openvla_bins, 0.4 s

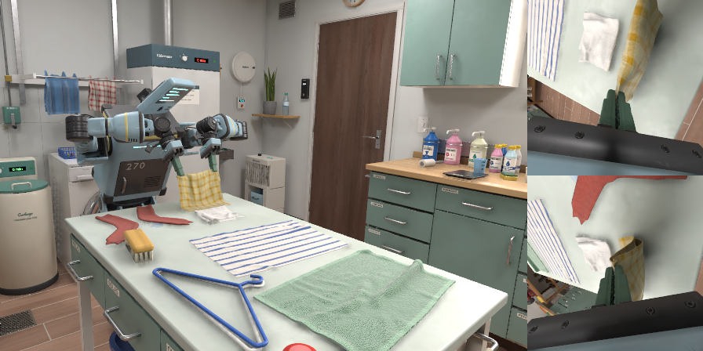R -330 -7 1507, 39 91 -16, -57 37 73, 2. L -210 -25 1605, 19 93 -32, -56 37 74, 3. Base. Camera 1300, 3 -98 -20

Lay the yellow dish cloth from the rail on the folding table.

117 143 144 123 129 123 8 117 143 145 122 129 123 8 128 128 128
